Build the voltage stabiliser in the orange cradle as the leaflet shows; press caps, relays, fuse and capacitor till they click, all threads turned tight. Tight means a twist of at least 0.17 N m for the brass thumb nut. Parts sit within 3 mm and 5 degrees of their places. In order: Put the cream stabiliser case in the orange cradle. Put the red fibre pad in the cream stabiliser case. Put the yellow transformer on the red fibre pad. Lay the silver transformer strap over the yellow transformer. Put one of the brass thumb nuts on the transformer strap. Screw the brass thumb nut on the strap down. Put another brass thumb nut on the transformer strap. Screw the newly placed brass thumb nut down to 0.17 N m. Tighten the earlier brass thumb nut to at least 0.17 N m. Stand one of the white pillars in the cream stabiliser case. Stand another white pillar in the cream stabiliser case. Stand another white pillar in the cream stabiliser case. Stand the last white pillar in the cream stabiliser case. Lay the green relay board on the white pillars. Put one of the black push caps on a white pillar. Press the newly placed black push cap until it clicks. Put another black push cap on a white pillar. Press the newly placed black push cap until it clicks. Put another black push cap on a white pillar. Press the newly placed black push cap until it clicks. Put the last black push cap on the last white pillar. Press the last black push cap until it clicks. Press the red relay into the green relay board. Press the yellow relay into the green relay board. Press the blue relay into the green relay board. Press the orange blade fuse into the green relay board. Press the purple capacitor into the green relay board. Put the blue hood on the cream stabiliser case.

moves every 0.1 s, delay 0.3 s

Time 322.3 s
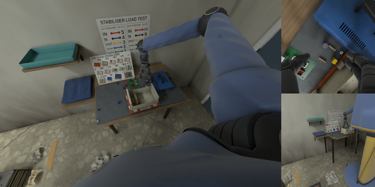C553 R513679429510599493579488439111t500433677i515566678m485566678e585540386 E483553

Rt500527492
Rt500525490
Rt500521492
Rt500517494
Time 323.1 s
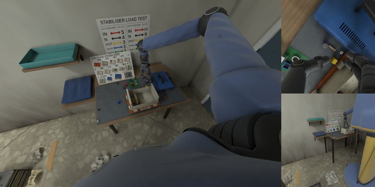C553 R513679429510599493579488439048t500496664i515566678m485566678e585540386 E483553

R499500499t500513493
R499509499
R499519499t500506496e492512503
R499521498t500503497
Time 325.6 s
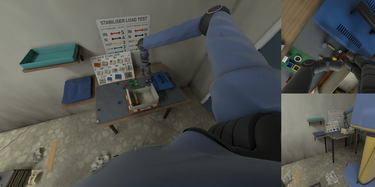C553 R514675429509599493576488436022t500521639i515566678m485566678e587539386 E483553

R517499505500532500500e519512495
R514502504500527500500t500500498e516514496
R509511503500520500500t500500497e509515498
R506521501500513500500
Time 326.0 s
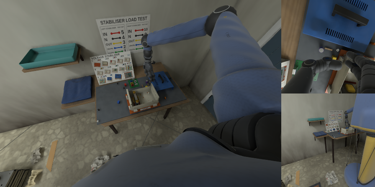C553 R520671431505599489546488412022t500521641i515566678m485566678e593538384 E483553

R502529500500507500500
R500529500
R500525498t500500501
R500517498
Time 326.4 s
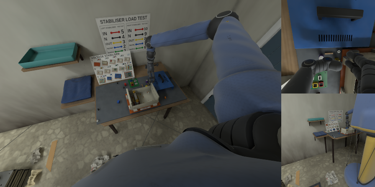C553 R523677433502599488521487403022t500521639i515566678m485566678e598543383 E483553

R499508498t500500502
Rt500500502
Rt500500502
Rt500500501
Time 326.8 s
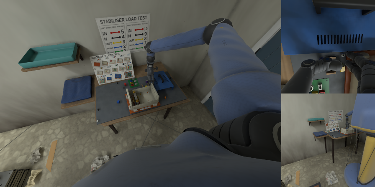C553 R524687433502599488521487403022t500522640i515566678m485566678e596549384 E483553

Rt500500498
Rt500500497
hold
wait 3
Rt500500501
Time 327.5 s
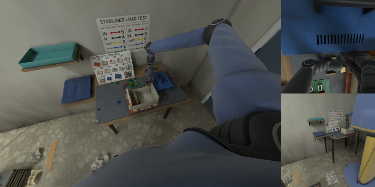C553 R524687433502599488521488403022t500522639i515566678m485566678e596550384 E483553

R499499499t500500502
R499502502t500500502e491501503
R499506504500499499500t500500502e488504504
R498508504t500500501e490506503
R499510500t500500498
R499505500t500500497
R499504500
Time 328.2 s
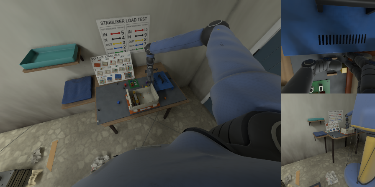C553 R523691434502599488521488403022t500521641i515566678m485566678e594552384 E483553

R499507498
R499506499
R500505499t500500501i500498501
hold
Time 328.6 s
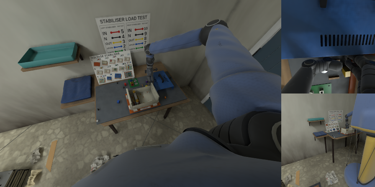C553 R523692435503599488521487403022t500522639i515567678m485566678e593552385 E483553

Rt500500502
R500500498t500500502
R500499498t500500502
R500496498t500500501e500498499
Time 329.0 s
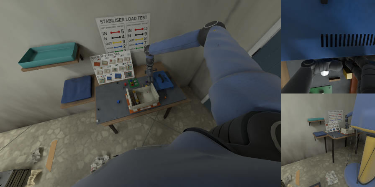C553 R523693435503599487522487403023t500522639i515567678m485567678e592553385 E483553

R500492498t500500498i500499500
R499492499
Ri500501500
Rt500500499i500501500
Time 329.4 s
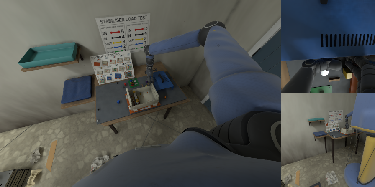C553 R523694435503599487521487403022t500522642i515566678m485566678e592553385 E483553

hold
hold
R500498498t500500501
Rt500500502
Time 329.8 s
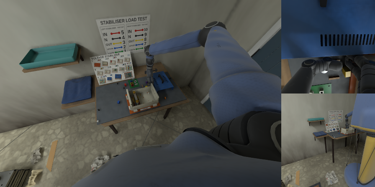C553 R523694435503599488521487403022t500522639i515566678m485566678e592553385 E483553

Rt500500502
Rt500500502
R499500499t500500501
R499502499t500500498
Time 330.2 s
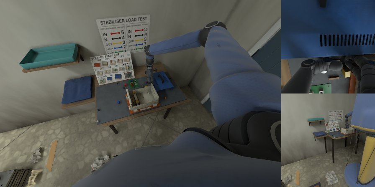C553 R523694434503599488521487403022t500522640i515566678m485566678e593553385 E483553

R500503498
R500502498
R499501499
R500498499
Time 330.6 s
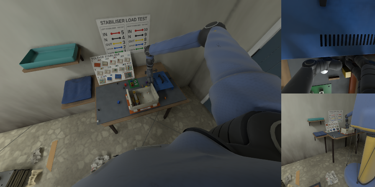C553 R523694435503599488521487403022t500522641i515566678m485566678e592554385 E483553

hold
hold
hold
R499498499
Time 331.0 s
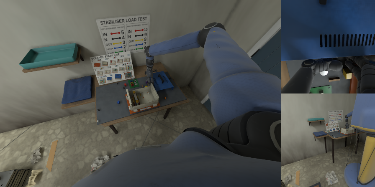C553 R523695434503599488521487403022t500522639i515567678m485567678e592554385 E483553

hold
Rt500500502i500502500m500498500
Rt500500499i500508500m500485501
Ri500509499
R499499499i500510499
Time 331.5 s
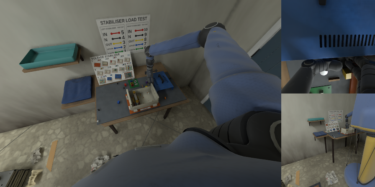C553 R523695434503599488521487403023t500521639i515567678m485567678e592554385 E483553

Ri500509499
Rt500500501m500493500
Ri500508499
Rt500500502i500509499
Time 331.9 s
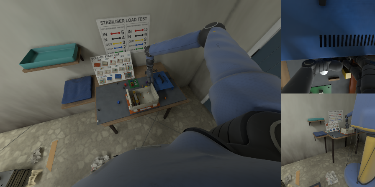C553 R523695435503599487521487403022t500522638i515574678m485558679e592554385 E483553

Ri500510498
Rt500500502i500511497
Rt500500502i500512496m500492500
Rt500500501i500513496
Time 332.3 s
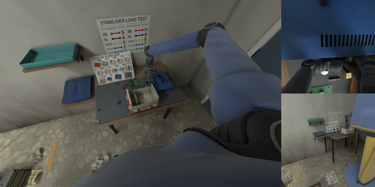C553 R523695435503599487522487403022t500522639i515575679m485557679e592554385 E483553

Rt500500498i500514495
hold
Rt500500498i500515495
R500495497
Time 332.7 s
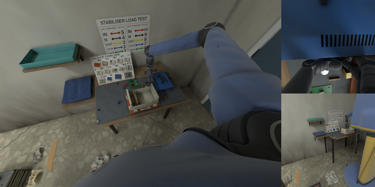C553 R523695435503599487522487403021t500522642i515575679m485556679e592554385 E483553

R500488497i500515496
R500484497
R499484497t500500501i500505499
R498488499t500500502i500493503
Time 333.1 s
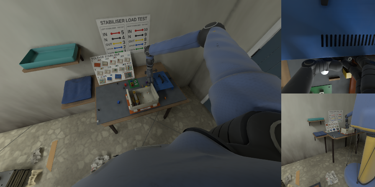C553 R523694435503599487522487403020t500522639i515577678m485552679e592554385 E483553

Rt500500502i500490503
R499498499t500500502i500492502
Rt500500503i500495501
Rt500500501
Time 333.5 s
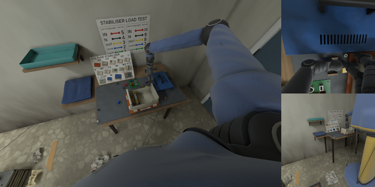C553 R523689435503599488521488403023t500522640i515587676m485549679e594551385 E483553

R500495499t500500497
R500491499t500499498
R499489499t500499497
R499490498
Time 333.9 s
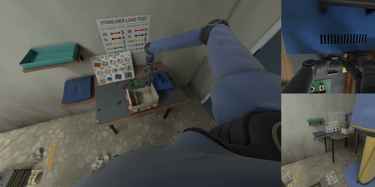C553 R523689434503599488521487403019t500522643i515579678m485549679e594551384 E483553

R500493499t500500499
hold
Rt500500501
hold
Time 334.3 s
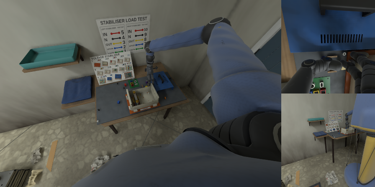C553 R523685434503599488521488403020t500521639i515579678m485548679e595549384 E483553

Rt500498506i500491502m500494500
R499493498t500456533i500466500m500496499
R499484498t500430535i500478500m500506499
R500481497t500426524i500495498m500517499
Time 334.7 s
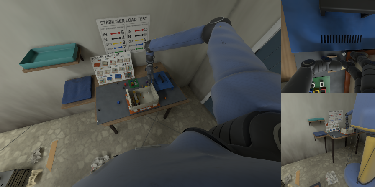C553 R523685435503599488521487403019t500521640i515578678m485548679e595549384 E483553

R501485494t500445507i500516499m500524500
R501496494t500465500i500523499m500526500
R501508496t500473499i500519500m500525500
R500515497t500480499i500514500
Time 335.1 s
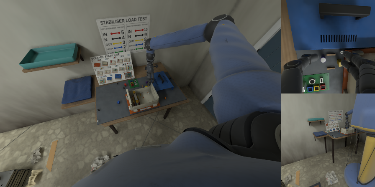C553 R523680434503599488521488403084t500450677i515558678m485556678e596546384 E483553

R499515498t500490500i500510500
R499510499t500496499e497506503
hold
hold
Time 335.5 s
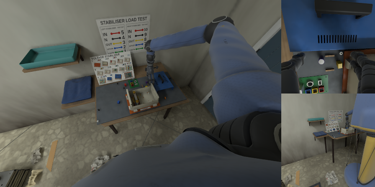C553 R524684433503599488521487403146t500414677i515581678m485585678e597548384 E483553

hold
hold
hold
hold
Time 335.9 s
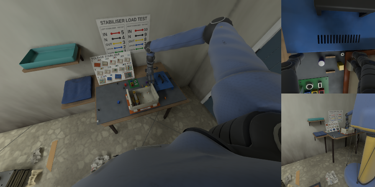C553 R524686433503599488521488403150t500413676i515586678m485585678e596549384 E483553

hold
Rt500509500i500492500m500492500
Rt500513500i500488500m500488500
Rt500511500i500489500m500489500
Rt500507500i500489500m500489500
Rt500505500i500496500m500496500
Rt500505500i500496500m500496500
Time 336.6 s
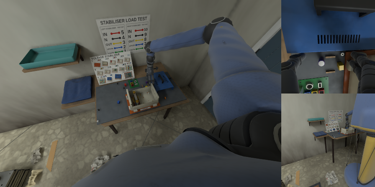C553 R524686433503599488521488403134t500421677i515578678m485578678e596549384 E483553

Rt500497500m500498500
Rt500505502i500490501m500490501
Rt500503500i500498500m500498500
Rt500508500i500496500m500496500
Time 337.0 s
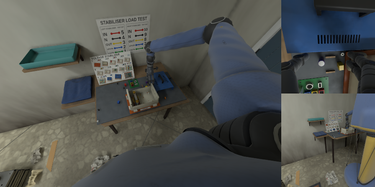C553 R524686433503599488521488403117t500430677i515570678m485569678e596549384 E483553

Rt500514500i500491500m500491500
Rt500499499i500502499m500502499
hold
Rt500492499
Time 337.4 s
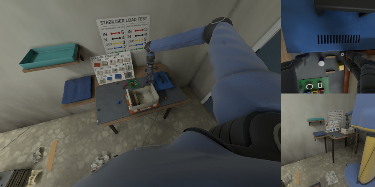C553 R524686433503599488521488403108t500433677i515564679m485564679e596549384 E483553

Ri500503500m500503500
hold
hold
Rt500524501
